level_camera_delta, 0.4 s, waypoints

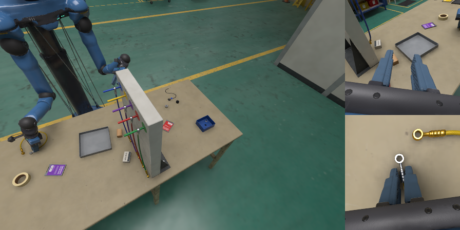R -822 1005 468, -22 94 -27, -78 0 62, 13. L -344 752 875, -16 30 -94, -91 32 26, 34. Base. Camera 1022, 6 78 63, 100 -8 0

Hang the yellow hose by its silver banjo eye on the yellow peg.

R500496500500500500487 L500500500 B500500500
